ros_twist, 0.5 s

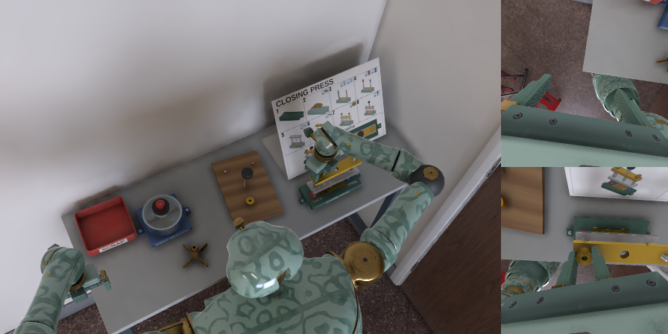R 453 -363 143, 0 0 -100, 35 -94 0, 25. L 335 400 231, 0 0 -100, 0 -100 0, 110. Base. Camera -220 235 1559, 47 -25 -85, -42 -91 3

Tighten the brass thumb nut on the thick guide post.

right_twist: {linear: {x: 0.000, y: 0.000, z: 0.000}, angular: {x: 0.00, y: 0.00, z: -0.02}}
right_gripper: {position: 0.040}
left_twist: {linear: {x: 0.000, y: 0.000, z: 0.000}, angular: {x: 0.00, y: 0.00, z: 0.00}}
left_gripper: {position: 0.110}
cmd_vel: {linear: {x: 0.000, y: 0.000}, angular: {z: 0.000}}
